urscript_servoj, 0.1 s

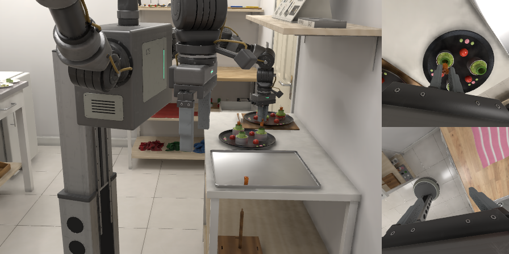R joints -9 131 13 111 -75 38 124, 386 -507 1302, 0 0 -100, 0 -100 0, 110. L joints 100 73 -126 69 -66 12 44, 414 688 990, 0 0 -100, -70 -72 0, 16. Torso joints 871. Base. Camera 541 -1146 1521, -24 92 -30, 97 25 2
servoj([-0.1581, 2.2818, 0.2332, 1.9293, -1.3055, 0.6570, 2.1645]) # right
rq_move(0) # right
servoj([1.7377, 1.2753, -2.1962, 1.2088, -1.1473, 0.2074, 0.7593]) # left
rq_move(217) # left
set_torso([0.871])
set_base([0.000, 0.000, 0.0000])

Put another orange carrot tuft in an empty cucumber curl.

servoj([1.7284, 1.2730, -2.1962, 1.2072, -1.1385, 0.2079, 0.7620]) # left
rq_move(219) # left
set_base([0.000, 0.000, -0.0004])
